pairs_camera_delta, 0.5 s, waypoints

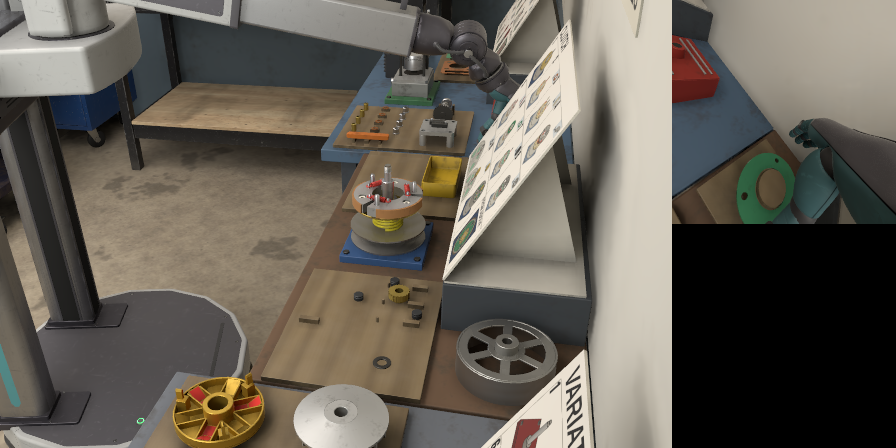R 359 -169 1431, 3 88 48, 100 -5 3, 93, tips 15 -22 116, 21 116 111, 4 117 116, -12 117 112, -29 113 90. Base. Camera 660, -4 -87 -50

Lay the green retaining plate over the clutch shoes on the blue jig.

position x=-1 y=+50 z=+19 rotation rx=-0.1 ry=-0.5 rz=-0.4 thumb thumb_x=+0 thumb_y=-1 thumb_z=-1 index index_x=+0 index_y=-1 index_z=+0 middle middle_x=+0 middle_y=+1 middle_z=+1 | base forward=+0 left=+0 turn_left=+0.0
